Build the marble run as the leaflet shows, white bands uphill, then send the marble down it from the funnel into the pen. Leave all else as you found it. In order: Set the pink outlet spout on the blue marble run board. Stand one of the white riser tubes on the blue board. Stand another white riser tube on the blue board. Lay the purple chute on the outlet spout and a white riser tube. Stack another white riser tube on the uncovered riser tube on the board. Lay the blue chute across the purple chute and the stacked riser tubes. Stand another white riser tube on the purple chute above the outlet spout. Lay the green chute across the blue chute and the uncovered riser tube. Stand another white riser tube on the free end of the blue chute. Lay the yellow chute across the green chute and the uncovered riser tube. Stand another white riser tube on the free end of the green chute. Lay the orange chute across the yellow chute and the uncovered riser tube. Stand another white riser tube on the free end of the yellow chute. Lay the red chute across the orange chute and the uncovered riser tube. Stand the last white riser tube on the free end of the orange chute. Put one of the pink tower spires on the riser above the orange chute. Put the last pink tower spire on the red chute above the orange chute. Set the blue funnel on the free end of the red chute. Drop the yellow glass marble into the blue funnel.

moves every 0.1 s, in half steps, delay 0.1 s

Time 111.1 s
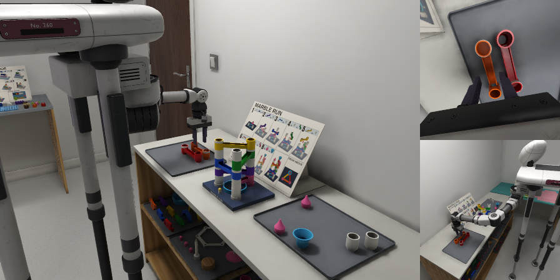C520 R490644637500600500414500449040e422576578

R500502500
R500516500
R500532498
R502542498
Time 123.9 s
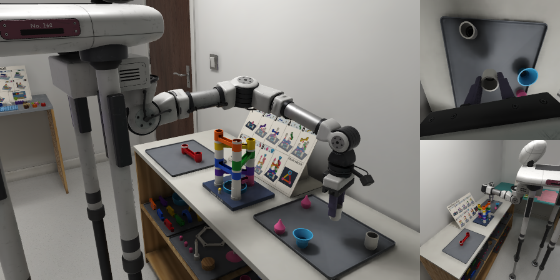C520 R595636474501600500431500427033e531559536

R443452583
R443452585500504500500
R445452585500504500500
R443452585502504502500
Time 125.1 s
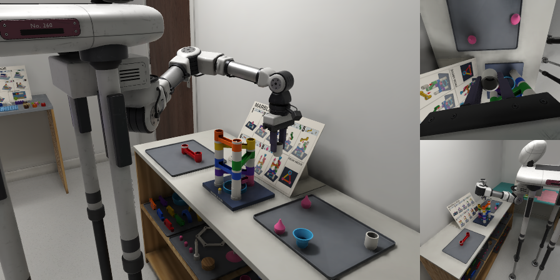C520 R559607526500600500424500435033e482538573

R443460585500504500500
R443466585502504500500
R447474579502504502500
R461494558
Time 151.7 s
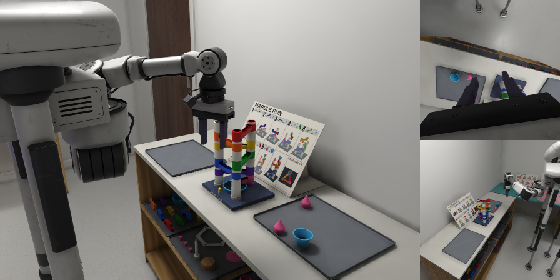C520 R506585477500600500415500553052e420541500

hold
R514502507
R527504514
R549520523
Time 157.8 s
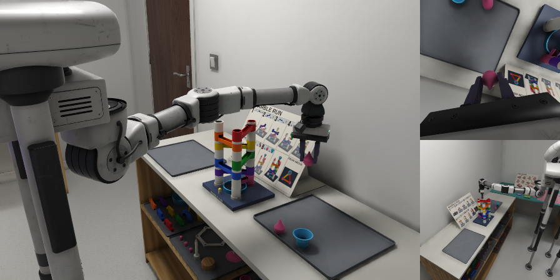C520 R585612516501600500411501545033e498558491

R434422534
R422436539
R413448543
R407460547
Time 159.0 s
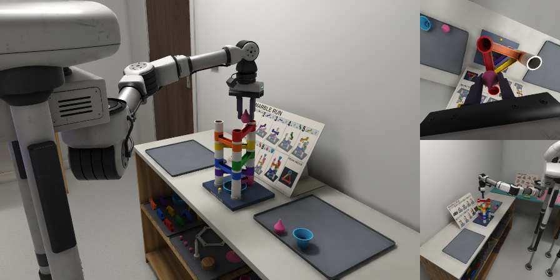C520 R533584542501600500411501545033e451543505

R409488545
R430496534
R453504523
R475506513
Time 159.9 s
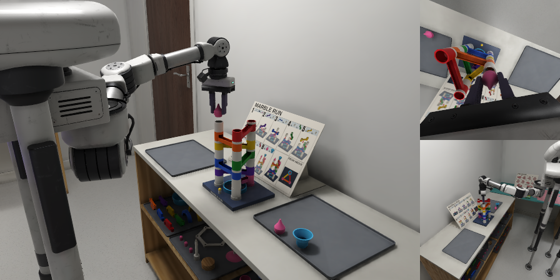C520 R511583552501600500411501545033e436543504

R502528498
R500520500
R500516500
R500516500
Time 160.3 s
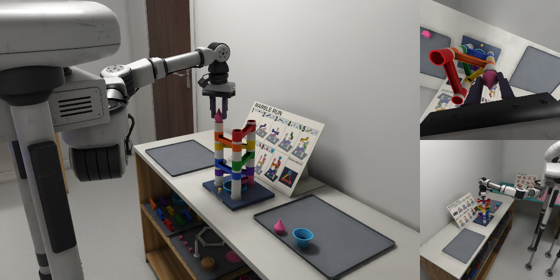C520 R512587552501600500411501545033e435545505

hold
R500504500
hold
hold
R500500500500500500519
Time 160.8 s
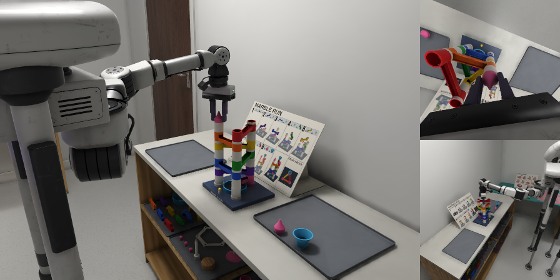C520 R512590552501600500411501545033e435546505

hold
hold
hold
hold
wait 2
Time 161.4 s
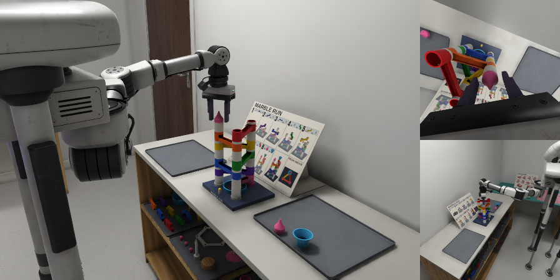C520 R512590552501600500411501545052e435546505

hold
R500472500
R500444500
R506430492
R513438479
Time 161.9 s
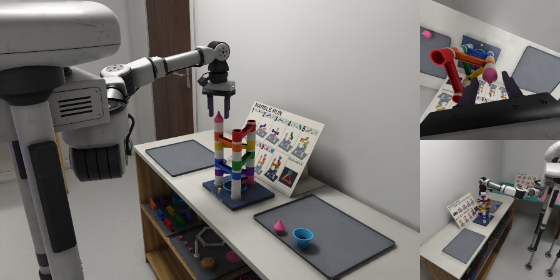C520 R512584552501600500411501545052e436543504

R529458452
R546478427
R557500409
R562514403
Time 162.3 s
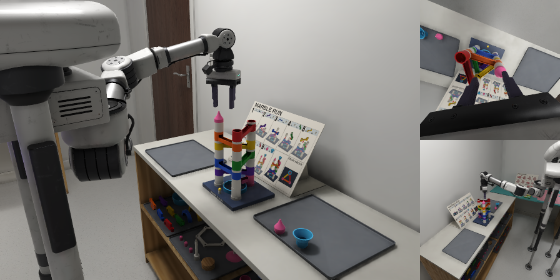C520 R517575543501600500411501545052e438538503

R562526403
R560530403
R560532403
R560532403
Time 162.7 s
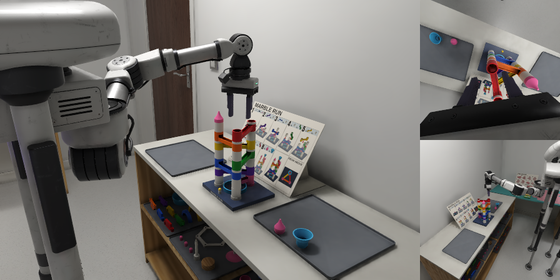C520 R530579523501600501411500545052e443539504

R560536405
R560540407
R557546409
R555554411500500500500
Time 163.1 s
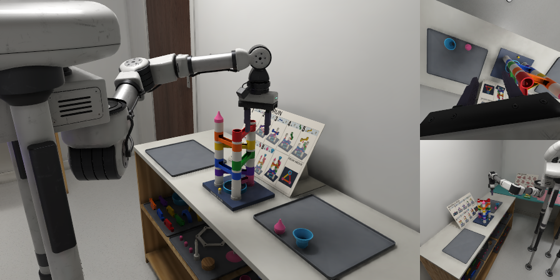C520 R542587504500600501411500545052e452540504

R551564417
R546576425
R538590438
R529600452
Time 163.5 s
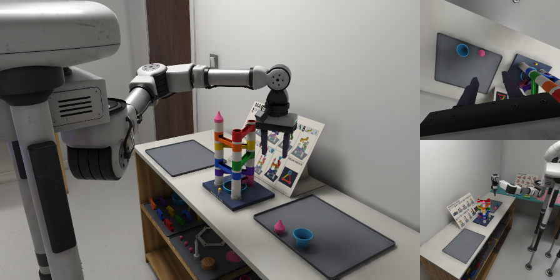C520 R553600487500600501411500545052e464545503

R520608469
R511612483
R502616492
R500612496
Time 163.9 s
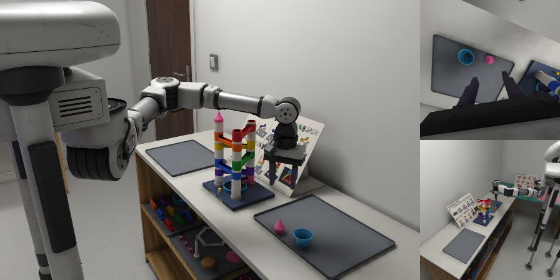C520 R558622479500600501411500545052e471555504

R500592500
R500568500
R500536500500500500500
R498514500
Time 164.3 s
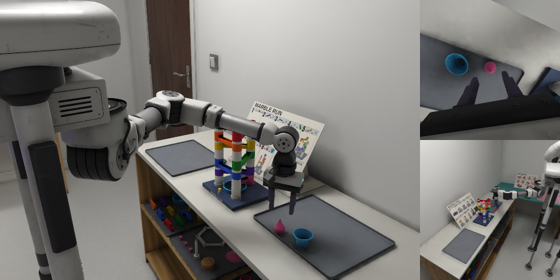C520 R558641479500600501411500545052e472565504

hold
hold
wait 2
R502518500
R502536500
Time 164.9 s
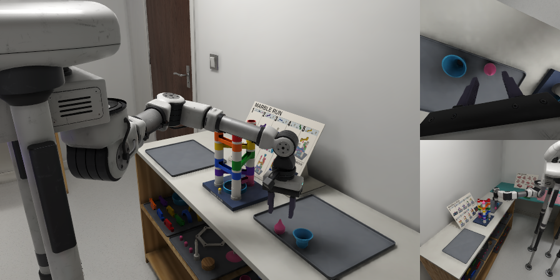C520 R558643479500600500411500545052e472566504

R500548500
R500546500
R500544500
R500540500
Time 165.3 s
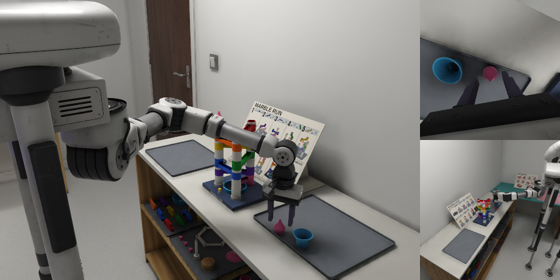C520 R558651479500600500411500545052e473570503

R500524500
R500508500
hold
R498500500500500500478
hold
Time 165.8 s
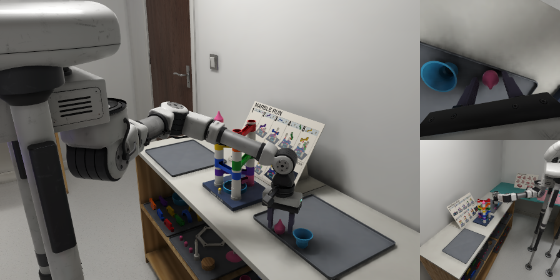C520 R558657479500600500411500545052e474573503

hold
hold
hold
hold
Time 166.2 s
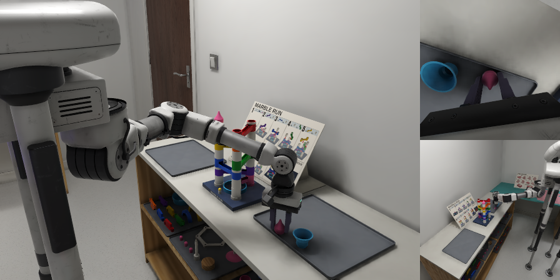C520 R558657479500600500411500545033e474573503

hold
R500500500500500500495
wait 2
R500474500
R500446500
R502416502
R500402500
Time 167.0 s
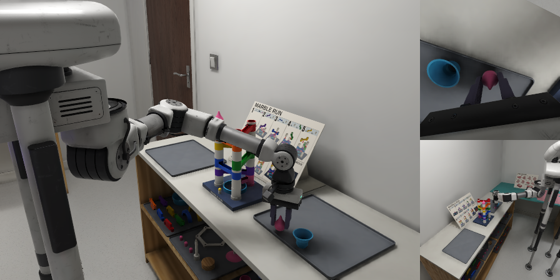C520 R558650479500600500411500545033e473567504

R500392500
R500392502
R498392508
R493394514
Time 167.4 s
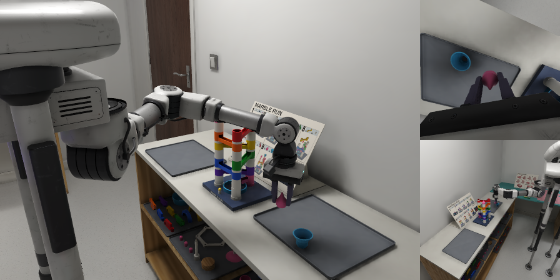C520 R558630479500600501411500545033e471558504

R485396523
R478400535
R469408548
R463418558
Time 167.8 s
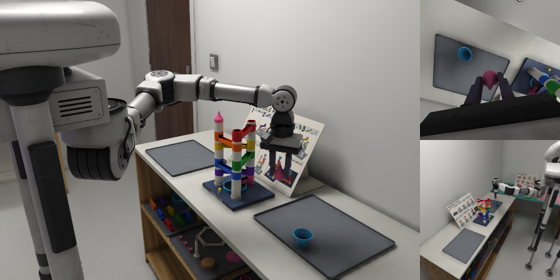C520 R555609484500600500411500545033e466548504

R456428568
R454436573
R449446579
R447452583
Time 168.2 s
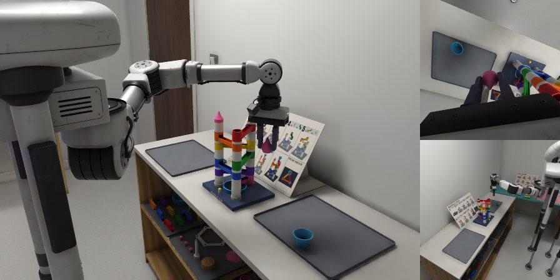C520 R545592499500600500411500545033e453540504

R445456583
R447460583
R447468581
R452478575
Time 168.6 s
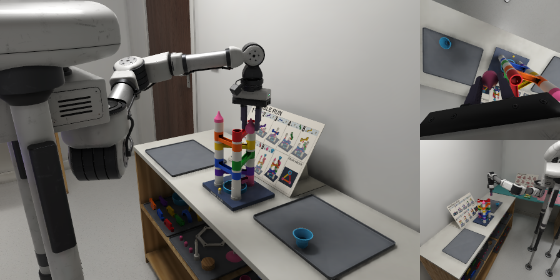C520 R535584514500600500411500545033e446539504

R463496556
R478512535
R491514516
R498506506
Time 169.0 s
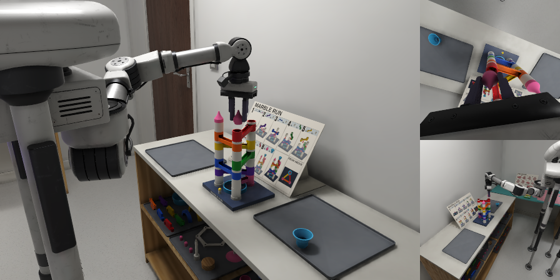C520 R527582526500600500411500545033e440539504

hold
hold
R500514498
R500526498
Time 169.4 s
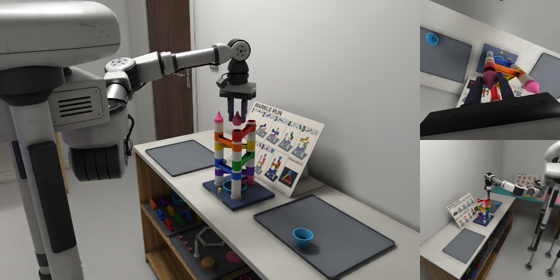C520 R526583527500600500411500545033e440540504

R500528498
R500522500
R500518500
R500516500
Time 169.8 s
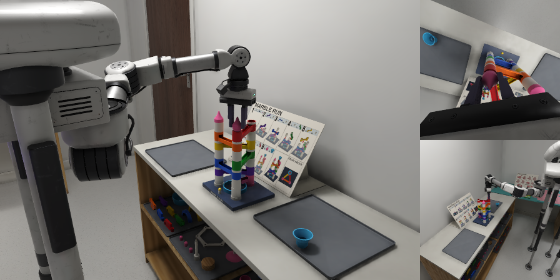C520 R527588526500600500411500545033e439542504

R500510500
hold
hold
R500500500500500500519
hold
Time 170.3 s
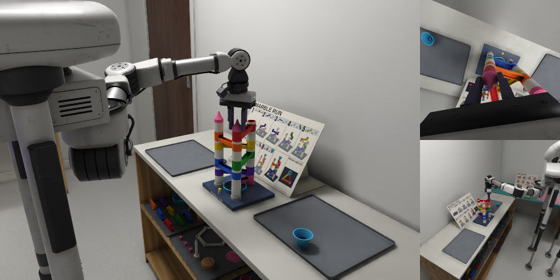C520 R526590526500600500411500545033e439543505

hold
hold
hold
hold
R500474500
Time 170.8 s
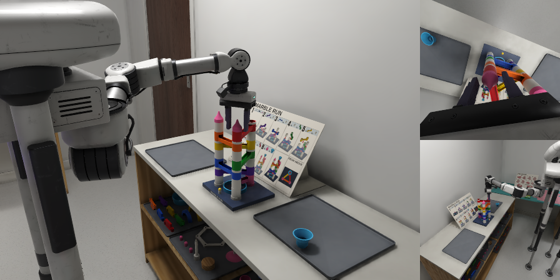C520 R527590526500600500411500545052e439543505

R500446500
R504432494
R511438483
R528458460
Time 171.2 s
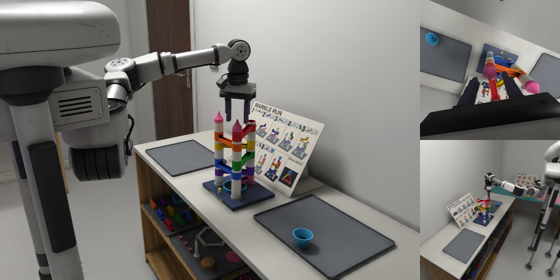C520 R527581526500600500411500545052e440539504

R544480438500500500524
R555502421
R561516413
R563526410
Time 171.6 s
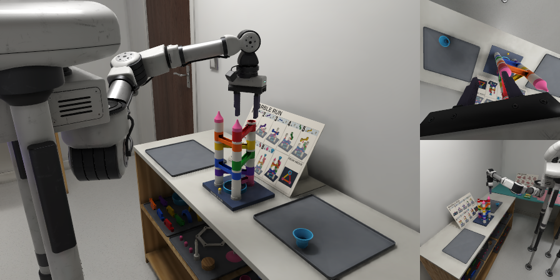C520 R535576515500600501411500545052e446535503

R561532409
R561536411
R561538413
R559540413
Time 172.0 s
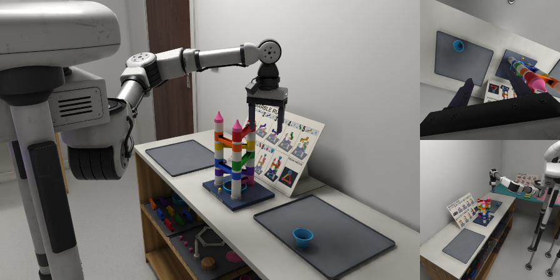C520 R547582496500600501411500545076e458536502

R559544415
R557552417
R553560421
R548572429
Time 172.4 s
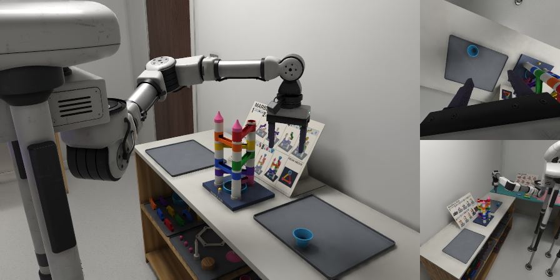C520 R561593477500600501411500545076e475541499

R544582438
R535590450
R526598461
R515606475
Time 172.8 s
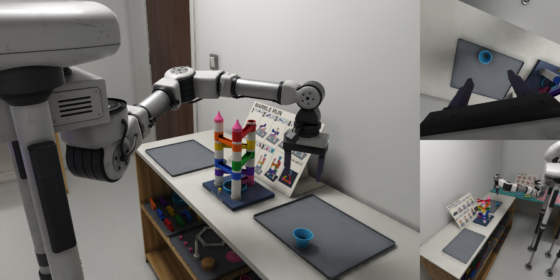C520 R569608466500600501411500545076e484547497

R509610486
R502610496
R500606500
R500588500
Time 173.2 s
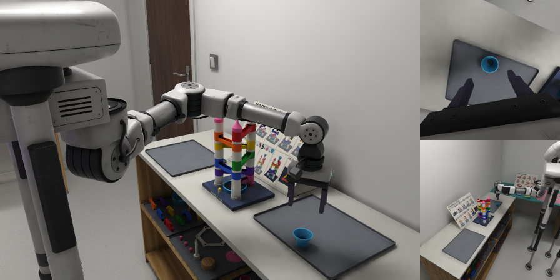C520 R571630462500600500411500545076e489558497

R500564498
R500534500
R498512500
hold
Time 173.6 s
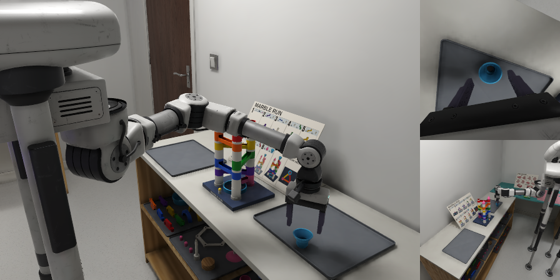C520 R571644462500600500411500545076e490565496

hold
R500516500
R500532500
R500540500
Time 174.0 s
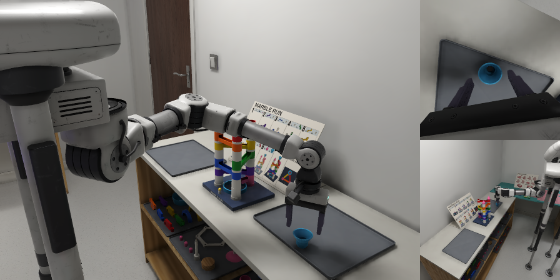C520 R571645462500600500411500545076e490566496

R500534502
R500522500
hold
hold
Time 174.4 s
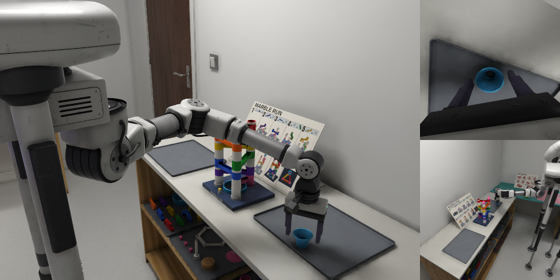C520 R571652462500600500411500545076e491569496

R500500500500500500478
hold
hold
hold
hold
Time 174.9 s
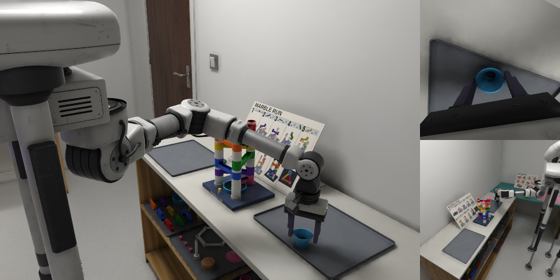C520 R571652462500600500411500545057e491569496

hold
hold
R500498500500500500495
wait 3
R500472500
